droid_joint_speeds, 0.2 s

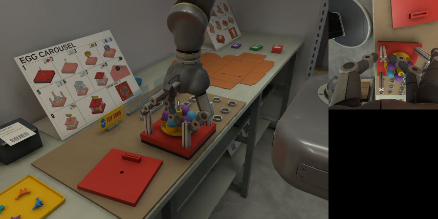R joints 24 23 21 137 -29 23 9, 430 -33 921, 4 0 -100, 100 2 4, 27, tips 0 -26 176, 30 121 160, 0 24 178, -30 124 158. Torso joints 820. Base. Camera 87 510 1314, 53 -70 -48, -81 -59 -4

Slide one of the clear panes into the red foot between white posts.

[0.11, -0.12, 0.12, -0.01, 0.09, 0.16, -0.17, 0.82, 0.000, 0.000, 0.000, 0.000, 0.000, 0.000, 0.000, 0.000, 0.000, 0.000, 0.000, 0.000, 0.000, 0.000, 0.000, 0.00]
